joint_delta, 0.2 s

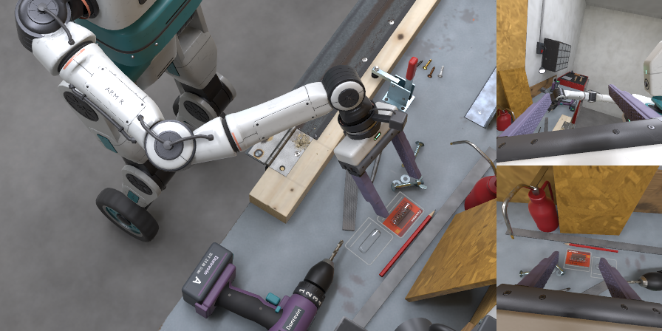R joints 75 11 -67 69 -141 84 57, 690 -80 85, 57 -7 -82, -12 -99 0, 90. L joints 56 52 7 97 -49 88 -2, 401 242 472, 18 -98 -7, -91 -19 37, 128. Torso joints 388. Camera 811 -697 1450, -25 34 -91, 83 56 -2

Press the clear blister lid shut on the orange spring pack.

R523513513561518564522500 L500500499499499500500500
